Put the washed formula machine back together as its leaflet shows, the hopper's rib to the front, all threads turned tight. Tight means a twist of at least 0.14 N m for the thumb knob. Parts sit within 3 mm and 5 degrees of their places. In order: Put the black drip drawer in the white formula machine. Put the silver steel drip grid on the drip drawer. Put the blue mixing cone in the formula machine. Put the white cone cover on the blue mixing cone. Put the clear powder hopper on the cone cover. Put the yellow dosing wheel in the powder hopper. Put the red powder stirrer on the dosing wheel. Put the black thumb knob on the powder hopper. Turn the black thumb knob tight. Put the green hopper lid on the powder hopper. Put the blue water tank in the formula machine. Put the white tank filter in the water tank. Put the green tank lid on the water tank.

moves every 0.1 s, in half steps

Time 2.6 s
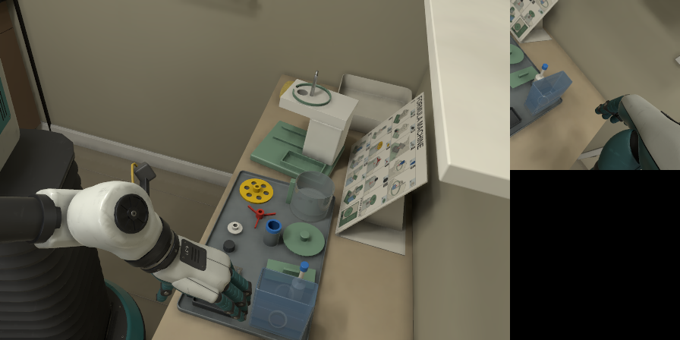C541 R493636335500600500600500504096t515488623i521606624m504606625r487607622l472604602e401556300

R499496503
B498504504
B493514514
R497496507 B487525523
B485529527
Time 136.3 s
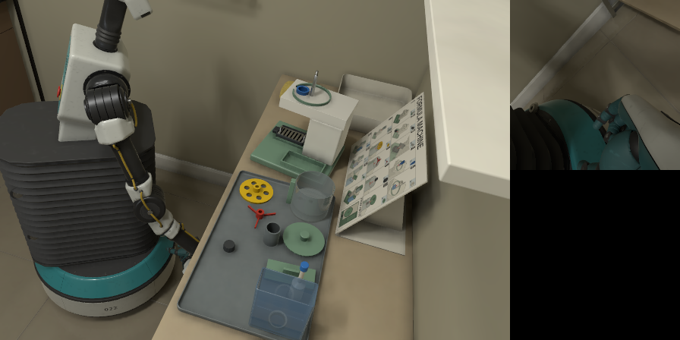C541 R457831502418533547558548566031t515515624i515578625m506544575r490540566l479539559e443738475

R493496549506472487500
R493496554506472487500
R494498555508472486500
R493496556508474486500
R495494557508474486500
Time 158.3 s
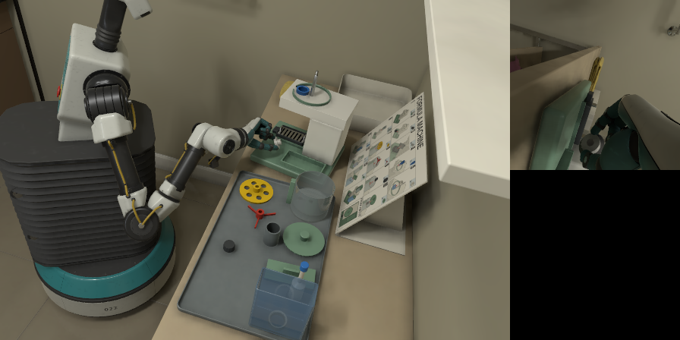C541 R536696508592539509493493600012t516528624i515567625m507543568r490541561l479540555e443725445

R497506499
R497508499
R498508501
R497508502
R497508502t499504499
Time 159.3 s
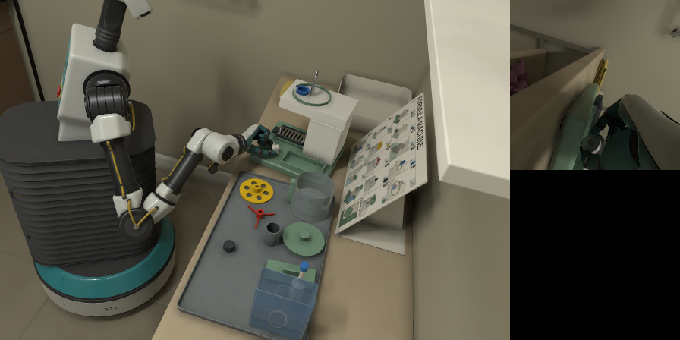C541 R535702507592539509493493600012t515528624i515567625m507543568r490541561l479540555e439727445

R494500501
R496500500
hold
hold
hold
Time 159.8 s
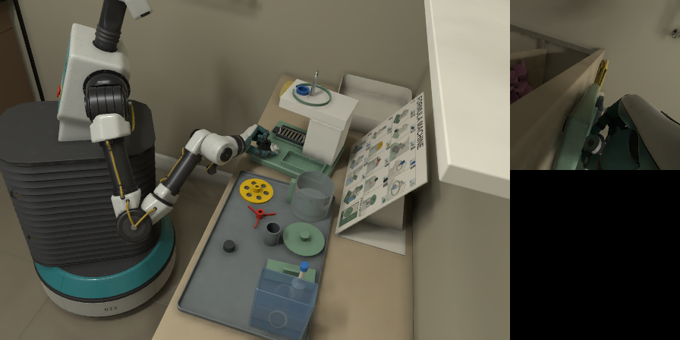C541 R535702507592539509493493600012t515528624i515567625m507543568r490541561l479540555e438727444

R495498503
R493500504
Rt500501500i500499500
Rt500499500i500501500
R498496501t500497500i500503500
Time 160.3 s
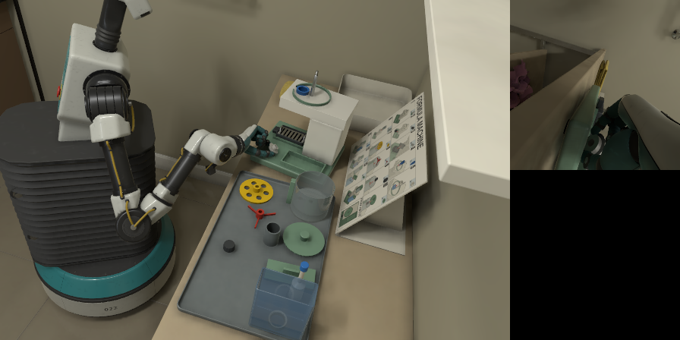C541 R534703507592539509493493600013t515527624i515568625m507543568r490541561l479540555e437727445

Rt500495500i500505500
Rt500487500i500512500m500500502r500500502l500500502
Ri500509500m500500504l500499503
Rm500500505r500500503l500498503
Rl500499503
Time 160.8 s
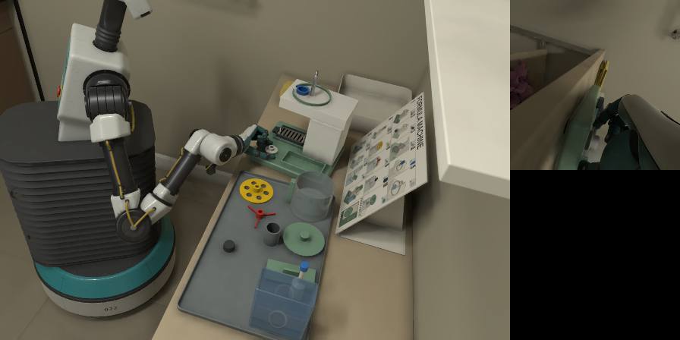C541 R534703507592539509493493600031t514515624i515579625m507543572r490541563l478539557e437727444

Rm500500502r500500502
Rt501500500r500500502
hold
Rr500499501
hold
Rm500500501
R498494501
R498482501
R498470501500502500500
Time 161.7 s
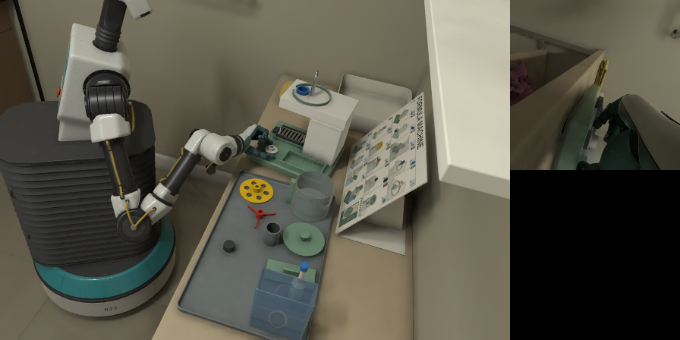C541 R534702507592539509493493600032t515514624i515579625m507543574r490540566l478539559e438726444

R497468499501508506500
R496472498502516511500
R498476497501522516500
R499478494500524519500
R500480493501526521500
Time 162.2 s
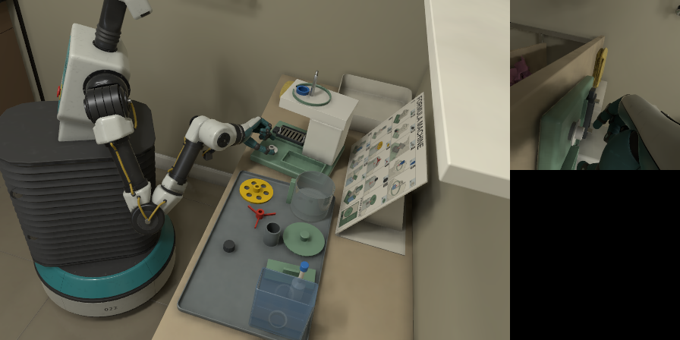C541 R534696505587549496508492599032t515514624i515579625m507543574r490540566l478539559e447731457

R499482491501526521500
R499486494501524521500
R499486494500522519500
R499488494501520516500
R498490497499516513500
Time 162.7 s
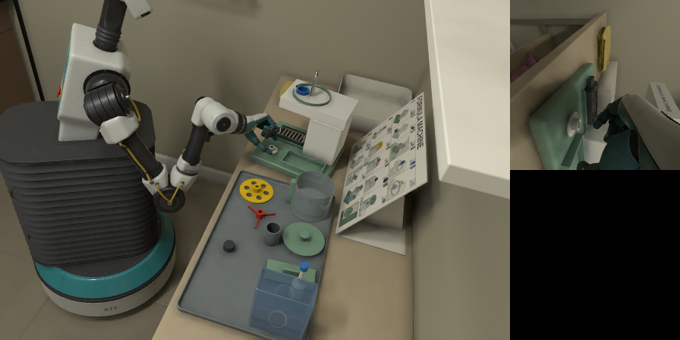C541 R534694503575563480530494595032t515514624i515579625m507543574r490540566l478539559e458732481

R496492498499512510500
R497494499500508507500
hold
hold
hold
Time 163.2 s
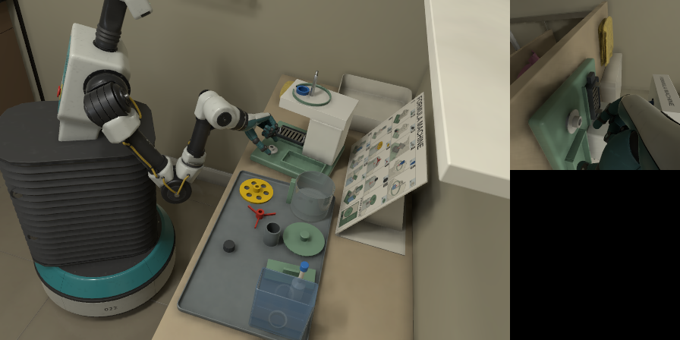C541 R534693502570567476536496593032t515514624i515579625m507543574r490540566l478539559e461730488

R498492501
R498482501e499486498
R497470502e493472500
R497456502501500497500e486460500
R496452500e482454497
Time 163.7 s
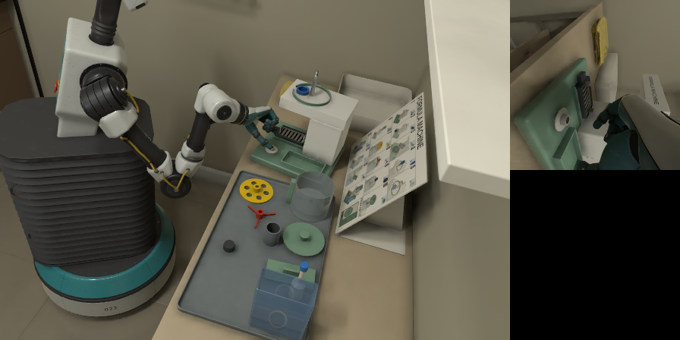C541 R534686502571566476536496593032t515514624i515579625m507543574r490540566l478539559e461725489

R496446500e487446499
R497446502e488444500
R499448503e487446499
R499452503e485448498
R498456501e482452497
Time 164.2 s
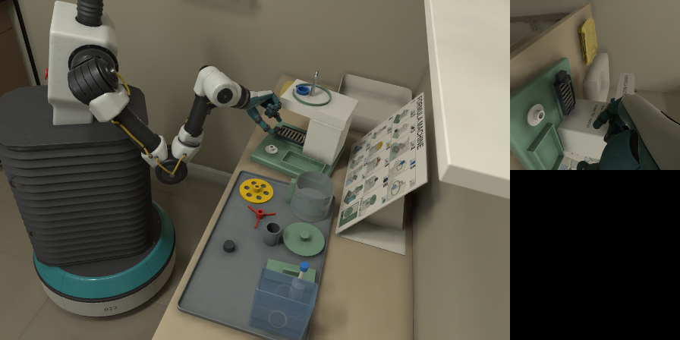C541 R533673502571566476536495593032t515514624i515579625m507543574r490540566l478539559e458710489

R497456502e483452496
R497454502e486452497
R498456501e486452497
R498458501e486454497
R498458501e486454497
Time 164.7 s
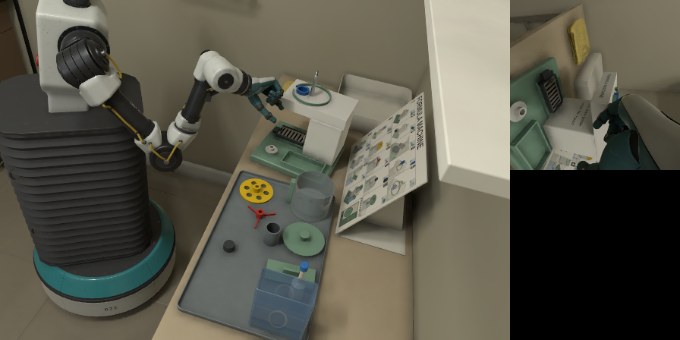C541 R533662502571566476536496593032t515514624i515579625m507543574r490540566l478539559e454697489

R498456501e488452496
R497456502e489454497
R497456502e490454499
R499458503e489454497
R499458503e491454496
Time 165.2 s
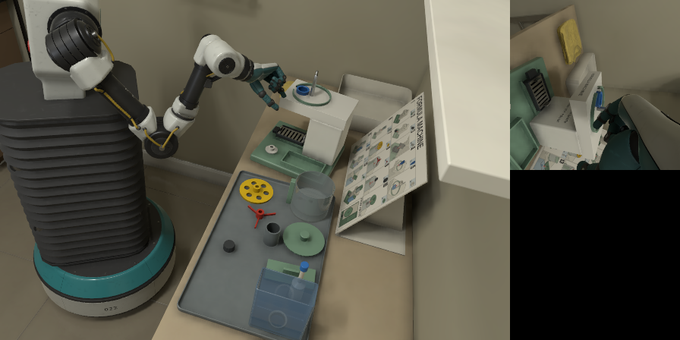C541 R534651502571566476536496593032t515514624i515579625m507543574r490540566l478539559e451685490

R498458501e491454496
R498458501e491454496
R498456501e492452498
R497460502500500500500e491456496
R497470502e485460495
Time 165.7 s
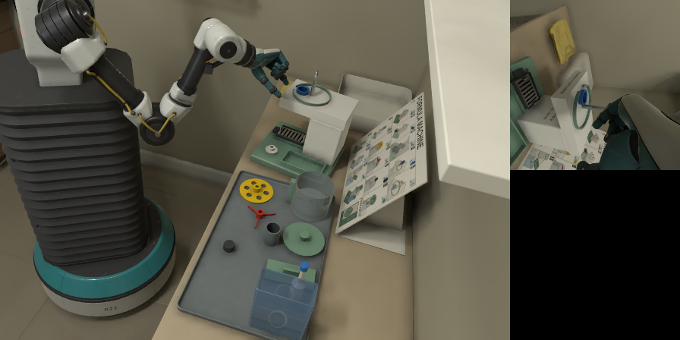C541 R534641502571566476536496593032t515514624i515579625m507543574r490540566l478539559e449673490

R499480503e487472494
R499490503498500501500e493486497
hold
R497496502500500500500
hold
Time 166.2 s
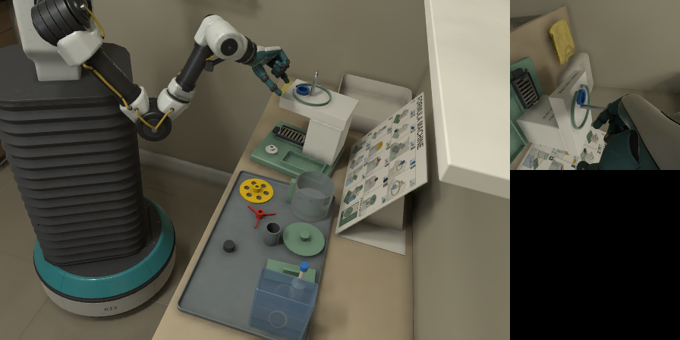C541 R534640502570567475536496593032t515514624i515579625m507543574r490540566l478539559e447669490

hold
hold
Rt500498501i501503501m499500503
Rt500490501i503511501m499504520
Rt500481500i505520500m498526542
Rt500478498i506521498m499549544
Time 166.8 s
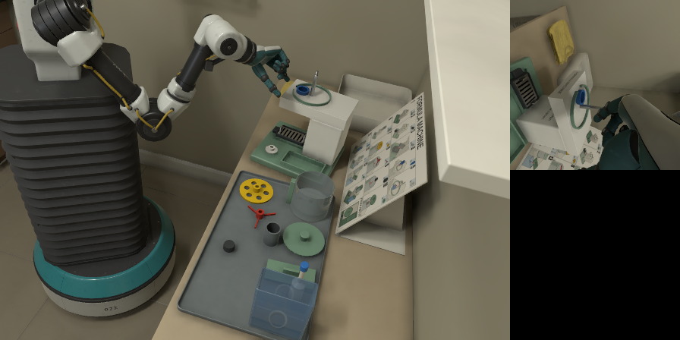C541 R534640502570567475536496593060t515500625i519595626m504556608r490540566l478539559e447669490

Rt500483498i506512499m500557528
Ri504507498m502533508
Ri502503499m502518500
hold
hold
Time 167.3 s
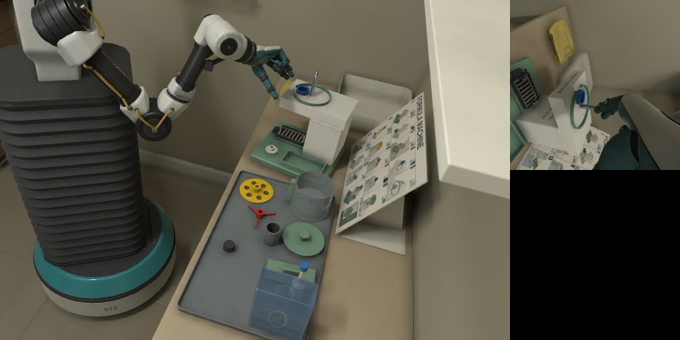C541 R534640502570567475536496593096t515488623i524606624m506605625r490540566l478539559e447669490

hold
hold
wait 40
R493480500t500516501i500484501m500487500
R485466498501500502500
R464462492503500508500t500514500i500486500m500488500
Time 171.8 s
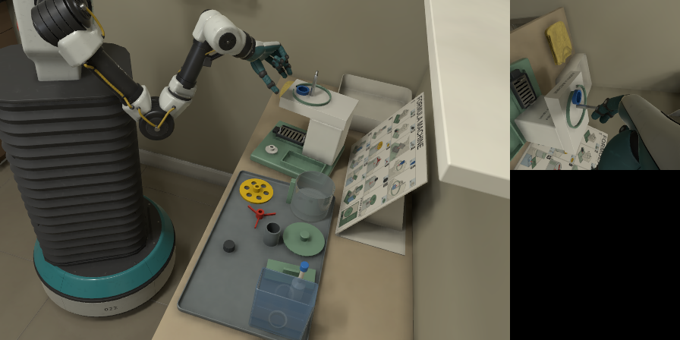C541 R532636501569568476536496593076t515502624i524591625m506594625r490540566l478539559e449668489

R445474487506500513500t500512500i500488500m500488500
R431502484510500520500t500515500i500487500m500488500
R427536482512498528500t500514500i500487500m500488500
R437566485514498534500t500510500i500495500m500488500
R451588490515498535500t500502500i500495500m500495500
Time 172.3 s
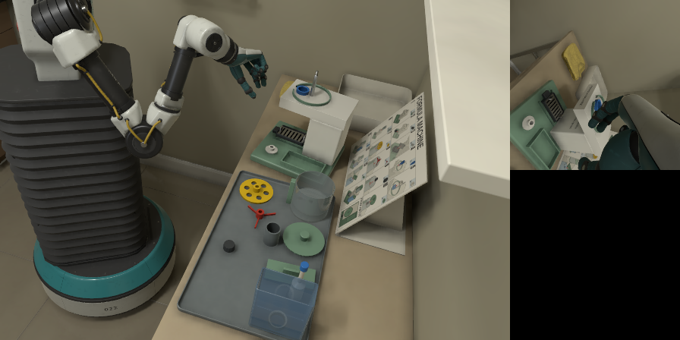C541 R515645497553583484537495593041t515519624i524576625m506576625r490540566l478539559e445669471

R469602500515500535500t500502500m500495500
R485608507514500534500t500500499i500499500m500499500
R503608512511502529500t500504500i500499500m500497500r500501498l501501498
R517606515509504525500t500501500m500499500r500501500l501500500
R532602520506506525500t500503500i500497500m500498500r500500499l500500499
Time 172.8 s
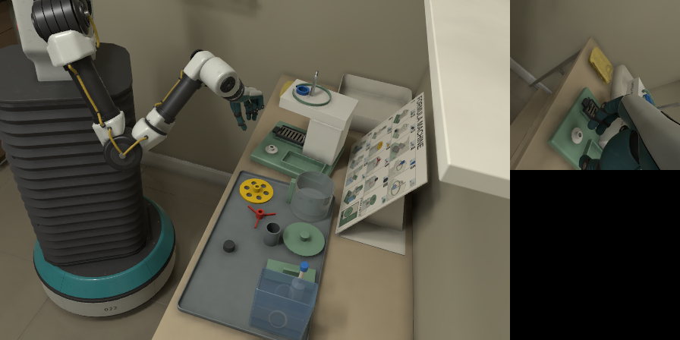C541 R514674499528596492540496592036t515522624i524573625m506573625r490541565l479539558e433674462

R545596524504508521500t500501500i500499500r500500501l500500501
R559580527504508518500t500499500l500500501
R566562530503508517500i500501500r500500501
R567536529503506512500m500501500
R561516526501502506500
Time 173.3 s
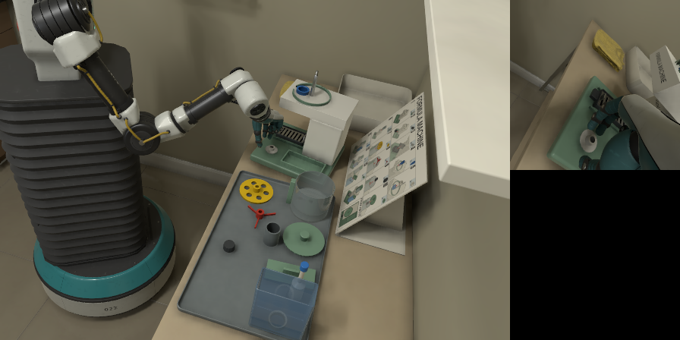C541 R530692506511599495546500589036t515521624i524572625m506572625r490540566l479539559e441673478

R548498520
R530492514
R514490508499502498500
R504494502
hold
hold
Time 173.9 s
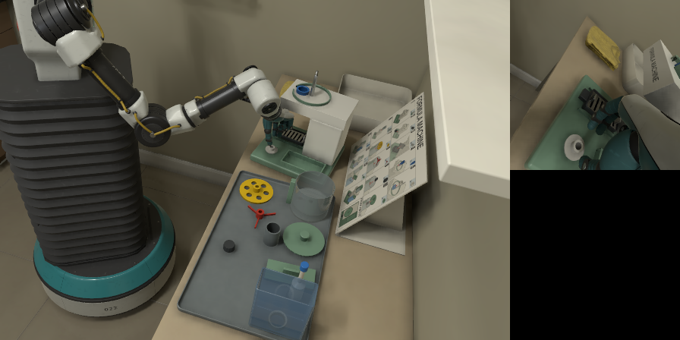C541 R536691508511599494546500589037t515521624i524572625m506573625r490540566l479539559e447669483

hold
R498508501t500504500i500496500m500495500
R498520501
R498528501t500501500i500499500m500499500
R498528501t500504500i500499500m500499500r500500499l500500499
R497524502t500501500r499500500l501500500
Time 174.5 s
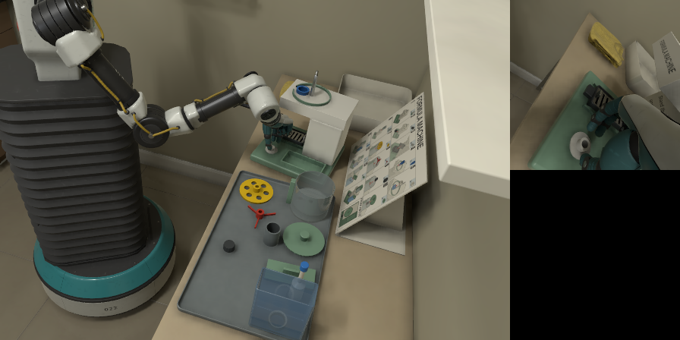C541 R536697508511599494546500589031t515524624i524569625m506570625r490540566l479539559e446670483

R497516502t500503500i500498500m500497500r500500499
R498506501t500499500i500501500m499500500r500500501l500500501
Rt500504500i500498500m500498500r500500499l500500499
Rt500499500i500500501m500501500r500500501l500500501
Rt500504500i500496500m500495500
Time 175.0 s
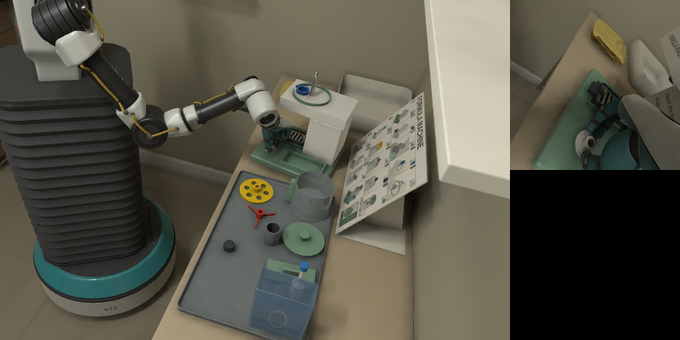C541 R536700508511599494546500589025t515527624i524568626m506567625r490540565l479539559e445670483

Rt500504500i500495500m500495500l500500501
Rt500504500i500493499
Rt500503500i500494500m500495500
Rt500499500i500499500m500495500
Rm500495500
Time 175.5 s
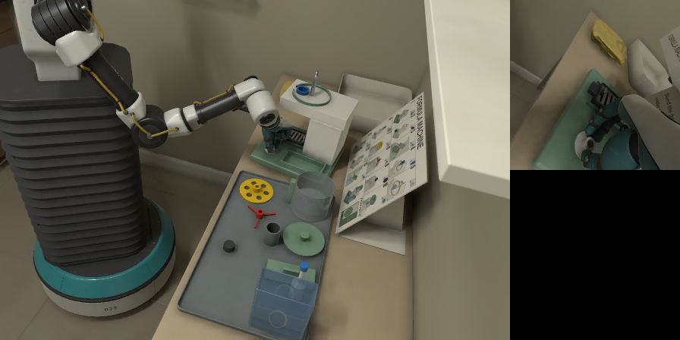C541 R536700508511599494546500589018t515529625i524563626m506560625r490540567l478539560e445670483

Rm500495500
Rm500495500
Rm500495500
Rt500504499i500497499m500499499r500500499l500500499
Rt500507499r500500497l501500498
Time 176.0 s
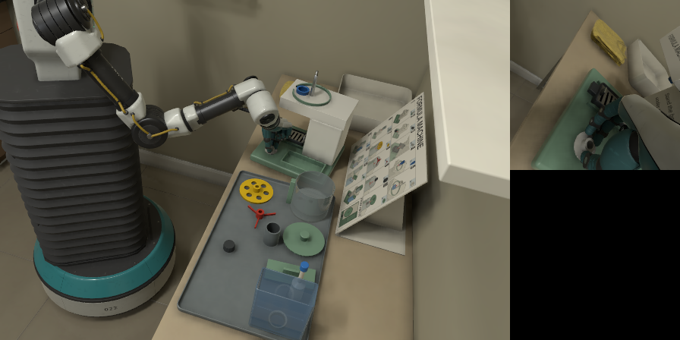C541 R536700508511599494546500589016t515528624i524562625m506555626r490540566l478539560e445670483

Rl501500497
Ri499497499m500498499r500500497
Ri499496499m500497499r500500497l500500498
Rl500501498
Rt501504499i499497499m500498499
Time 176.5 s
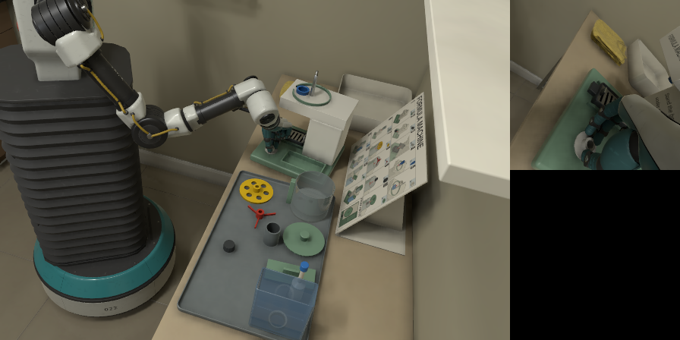C541 R536700508511599494546500589015t515529625i524563625m506556625r490540562l479540556e445670483

Rt500501500i500499500m500499500r500500501l500500501
Rt500499500i500501500m500501500
Rt500497500i500504500m500504500
Rt500495500i500506500m500506500
Rt500496500i500503500m500506500
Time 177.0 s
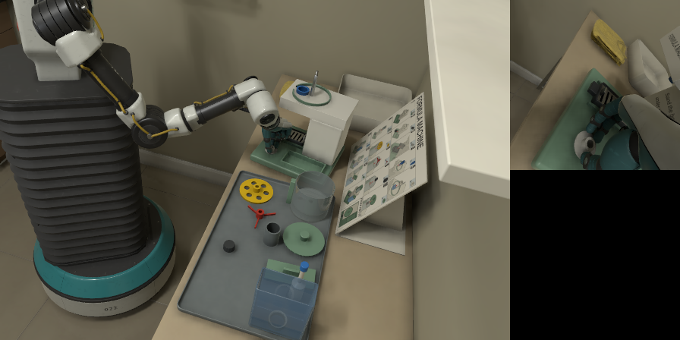C541 R536700508511599494546500589024t515525625i524567626m506561626r490540563l478539557e445670483

Rt500500499m500508500r500500502l500500501
Rt500502500l500500502
R498496501501498502500r500500502
R497494499506498501500m500501500r500500502
R498492497508498502500l501500501
